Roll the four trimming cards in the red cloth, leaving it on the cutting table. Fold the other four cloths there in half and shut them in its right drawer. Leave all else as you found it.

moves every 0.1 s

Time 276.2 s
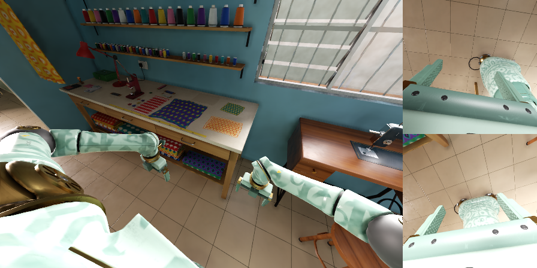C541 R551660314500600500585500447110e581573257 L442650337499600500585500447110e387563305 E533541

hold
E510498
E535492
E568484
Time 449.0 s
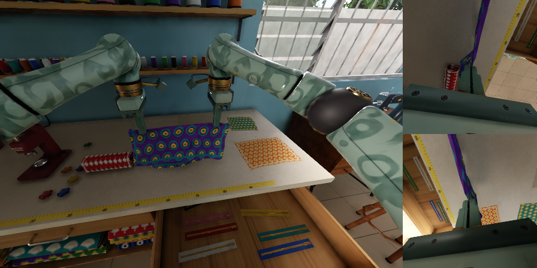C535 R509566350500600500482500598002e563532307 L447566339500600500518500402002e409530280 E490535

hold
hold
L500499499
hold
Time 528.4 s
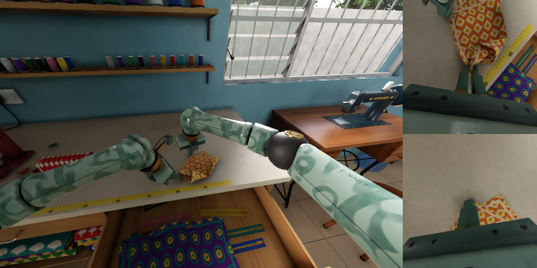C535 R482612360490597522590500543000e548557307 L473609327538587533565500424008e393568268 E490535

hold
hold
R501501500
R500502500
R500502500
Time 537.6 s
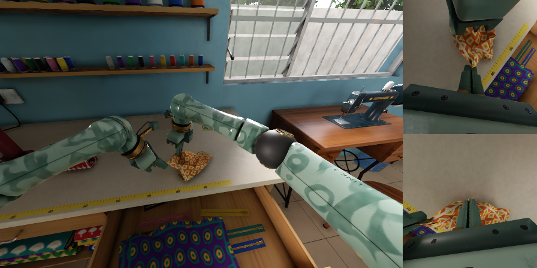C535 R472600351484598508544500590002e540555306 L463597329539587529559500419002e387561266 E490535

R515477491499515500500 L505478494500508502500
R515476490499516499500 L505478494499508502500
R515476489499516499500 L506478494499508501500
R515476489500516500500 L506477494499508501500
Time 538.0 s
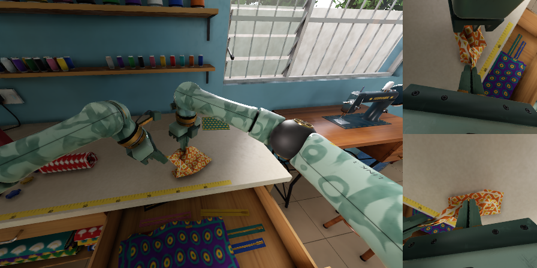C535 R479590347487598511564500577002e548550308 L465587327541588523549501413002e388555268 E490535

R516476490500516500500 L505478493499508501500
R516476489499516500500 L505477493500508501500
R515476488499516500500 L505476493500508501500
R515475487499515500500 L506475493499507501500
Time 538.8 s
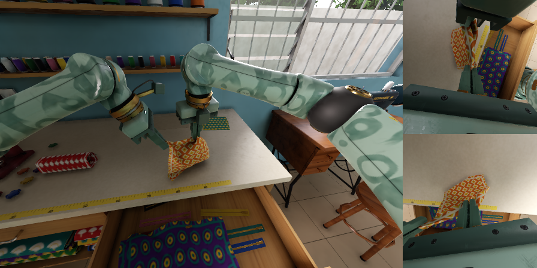C535 R491568336492598516590500544002e563531307 L470566321542590514530501405002e392542272 E490535

R512472483499510500500 L506475492499505501500
R512472483500510500500 L506475492499504500500
R513472483500511500500 L506475492500504500500
R513471483499511500500 L506474492500505501500
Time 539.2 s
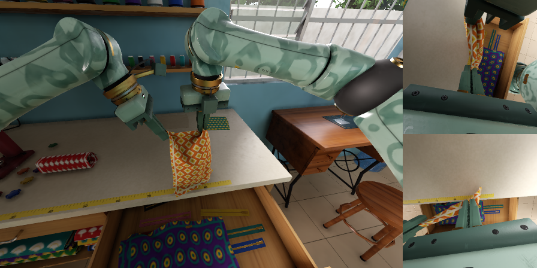C535 R496558330494598517595500531002e568520303 L472557319542590511525500403002e395535273 E490535

R513472483499510499500 L506474492499505501500
R511475484500509499500 L506477493500505501500
R507484490500506500500 L503485495
hold
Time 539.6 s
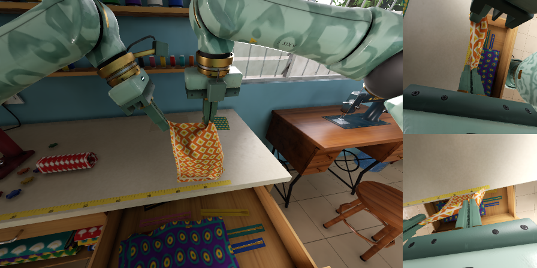C535 R500548324496599517598500519002e571510299 L474547316542591509519501402002e398528274 E490535

hold
R500500500
L500499499
hold
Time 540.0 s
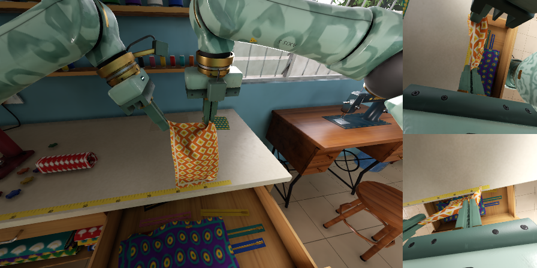C535 R500548324497599516598500519002e571510299 L474547316542590509519501402002e398528274 E490535

hold
hold
hold
hold
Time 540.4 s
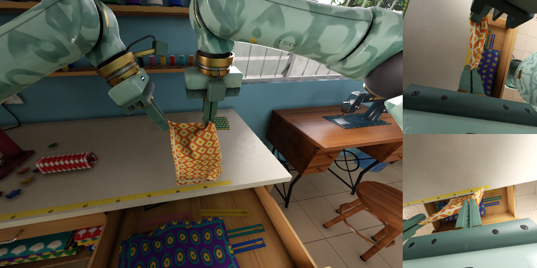C535 R500548324497599516598500519002e571510299 L474547316542590509519501402002e398528274 E490535

hold
hold
hold
hold
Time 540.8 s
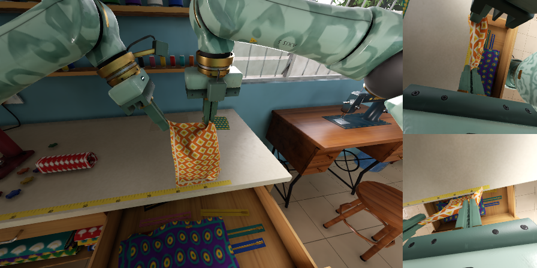C535 R500548324497599516598500519002e571510299 L474547316542590509519501402002e398528274 E490535

hold
hold
hold
hold
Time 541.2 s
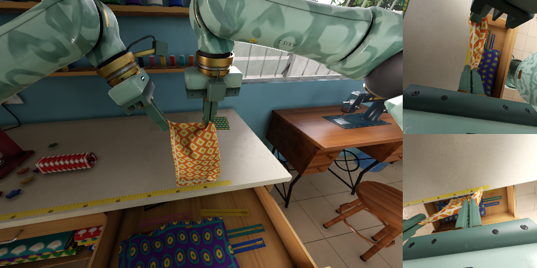C535 R500548324497599516598500519002e571510299 L474547316542590509519501402002e398528274 E490535

hold
hold
hold
hold
hold
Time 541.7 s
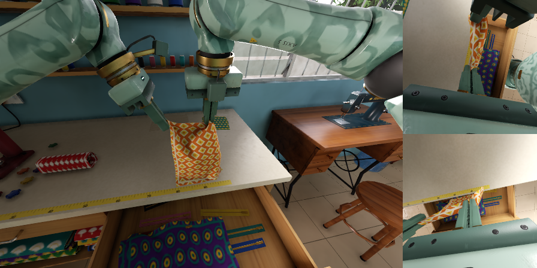C535 R500548324497599516598500519002e571510299 L474547316542590509519501402002e398528274 E490535

hold
hold
hold
hold
hold
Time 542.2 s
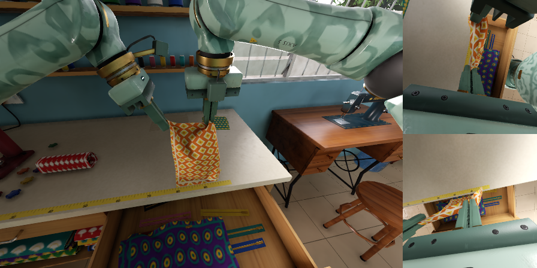C535 R500548324497599516598500519002e571510299 L474547316542590509519501402002e398528274 E490535

R501499496 L502500496
R502499491 L504500492
R503500486 L504500487
R503501482 L504500483
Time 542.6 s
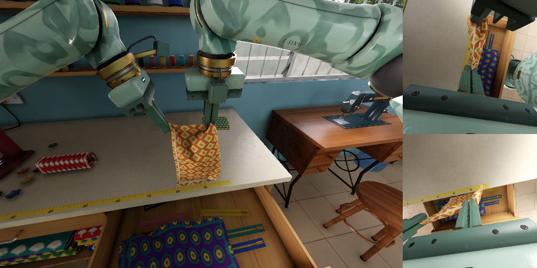C535 R501548320497599517598500519002e573509298 L476548313541591509519501402002e397528273 E490535

R504501480 L504501480
R504501478 L505501478
R504501477 L505501477
R504501476 L504501476
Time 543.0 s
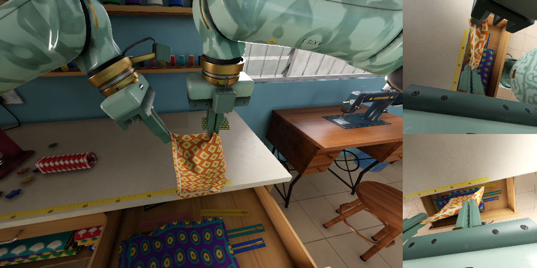C535 R503549311497599517598500519002e576507296 L478548304541591509519501402002e394527271 E490535

R504502476e506498497 L504501476
R504502477 L505501476
R504502477 L505502476
R504501478 L504502477
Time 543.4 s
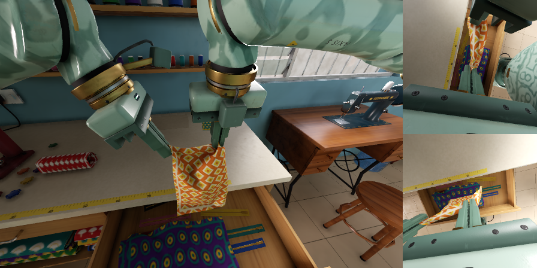C535 R505550302497599517598500519002e578505294 L480549294542591509519501402002e392526269 E490535

R503500486 L502501485
hold
R500500500
L500499500
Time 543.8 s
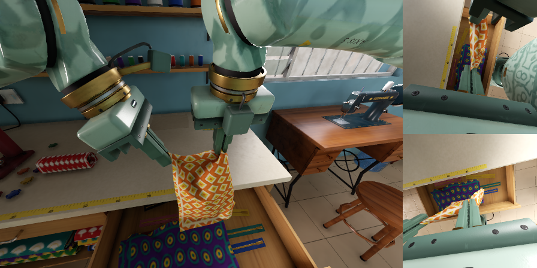C535 R505550298497599516598500519002e579504293 L480550291542591509519501402002e392525269 E490535

hold
hold
hold
hold
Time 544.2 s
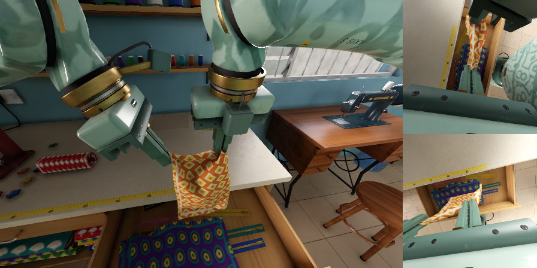C535 R505550298497599516598500519002e579504293 L480549291542591509519501402002e392525269 E490535

L501499499
hold
hold
hold
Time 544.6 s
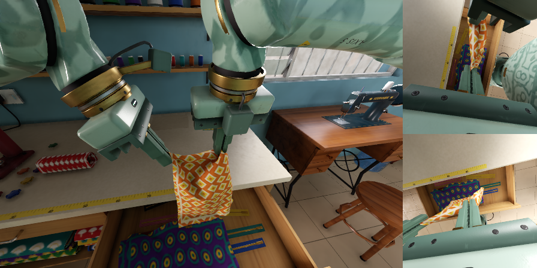C535 R505550298497599516598500519002e579504293 L480549291542591509519501402002e392525269 E490535

hold
hold
hold
hold
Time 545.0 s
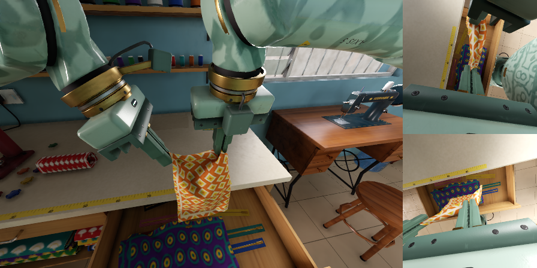C535 R505550298497599516598500519002e579504293 L480549291542591509519501402002e392525269 E490535

B495500500
B482500500
L500499497500500500500 B467500500
B455500500
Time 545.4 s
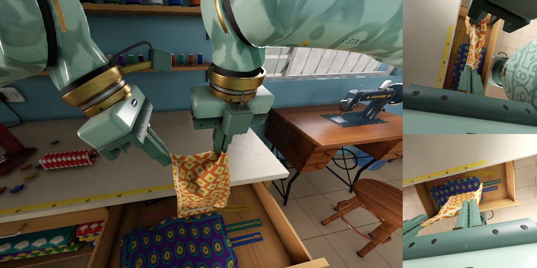C535 R505550298497599516598500519002e579504292 L480549290542591508519500402002e392525268 E490535

R500498496501501500500 B450500500
L500499499 B454500500
B463500500
B478500500
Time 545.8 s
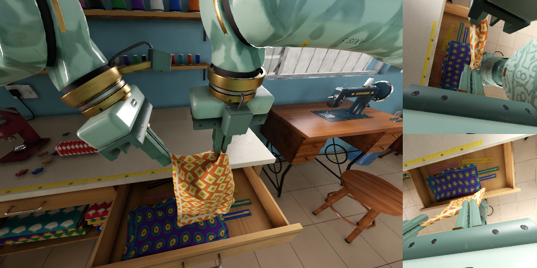C535 R505550298497598517598500518002e579504293 L480549291542591509519501402002e392525269 E490535

hold
R500501503
hold
hold
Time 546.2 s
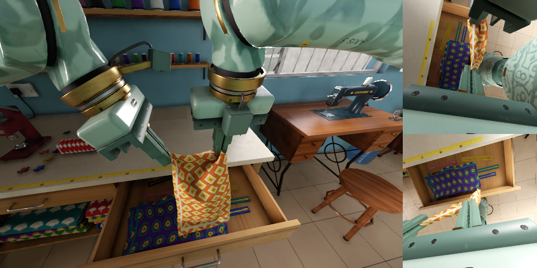C535 R505550298497599516598500518002e579504292 L480549290542591508519500402002e392525268 E490535

hold
hold
hold
hold
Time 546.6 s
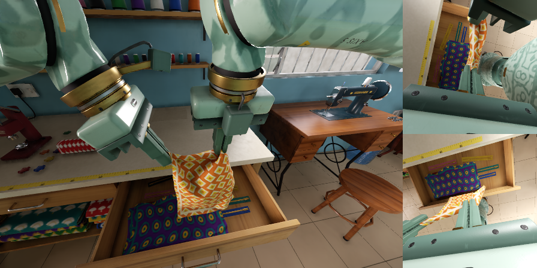C535 R505550298497599517598500518002e579504293 L480549291542591508519500402002e392525268 E490535

hold
hold
hold
hold
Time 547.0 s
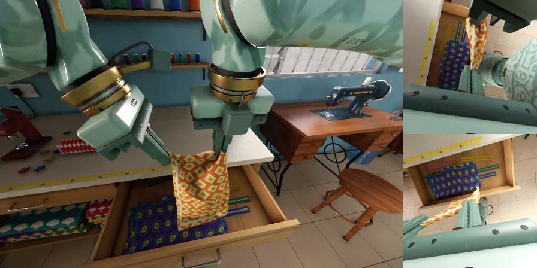C535 R505550298497599517598500518002e579504293 L480549291542591508519500402002e392525269 E490535

hold
hold
hold
hold
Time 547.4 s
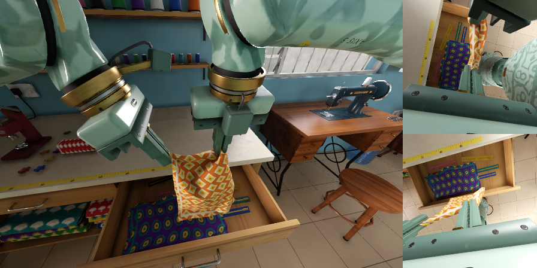C535 R505550298497599517598500518002e579504293 L480549291542591508519500402002e392525269 E490535

hold
hold
hold
hold
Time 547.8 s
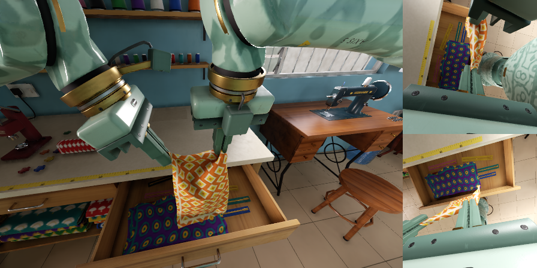C535 R505550298497599517598500518002e579504293 L480549291542591508519500402002e392525269 E490535

hold
hold
hold
hold
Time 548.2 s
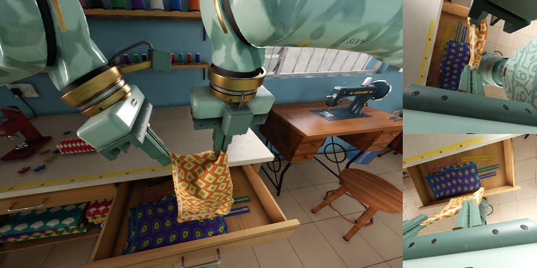C535 R505550298497599517598500518002e579504293 L480549291542591508519500402002e392525269 E490535

hold
hold
hold
hold
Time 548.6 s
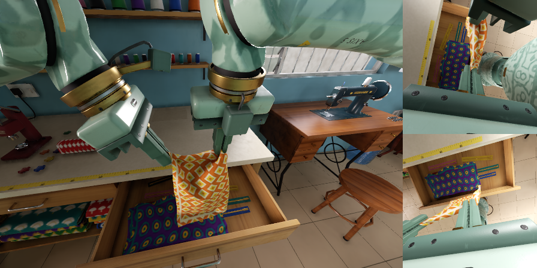C535 R505550298497599517598500518002e579504293 L480549291542591508519500402002e392525269 E490535

hold
hold
hold
hold
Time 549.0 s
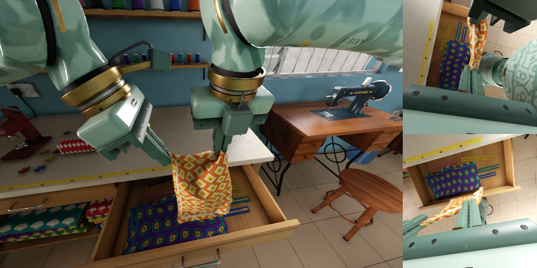C535 R505550298497599517598500518002e579504293 L480549291542591508519500402002e392525269 E490535

hold
hold
hold
hold
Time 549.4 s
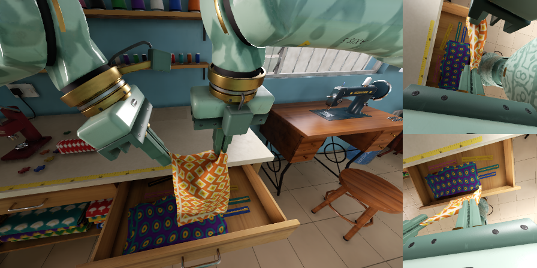C535 R505550298497599517598500518002e579504293 L480549291542591508519500402002e392525269 E490535

hold
hold
hold
hold
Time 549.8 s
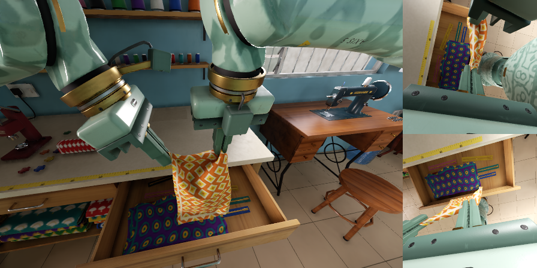C535 R505550298497599517598500518002e579504293 L480549291542591508519500402002e392525269 E490535

hold
R499512505 L499512505
R497525511 L497525511
R497531514 L496531514
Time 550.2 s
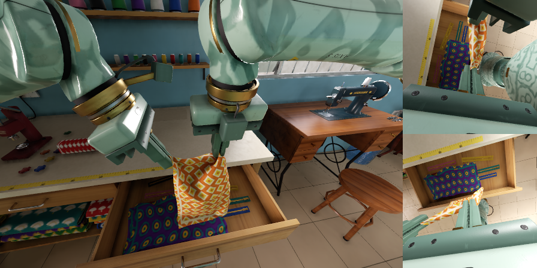C535 R505554300497599517598500518002e578508296 L480553292542591508519500402002e391529270 E490535

R497530513 L497530513
R498529510501499500500 L498529510
R499529508 L498530509
R499530508e499524510 L498531508e499514500
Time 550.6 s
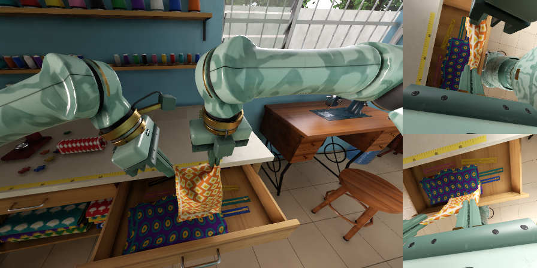C535 R504569305497599517598500519002e578516300 L479568298542591508519500402002e390539271 E490535

R498530507e499525509 L498530507e500523501
R499530507e499524508 L499529507
R499528507 L499529507500500500500
R499527507 L499528506
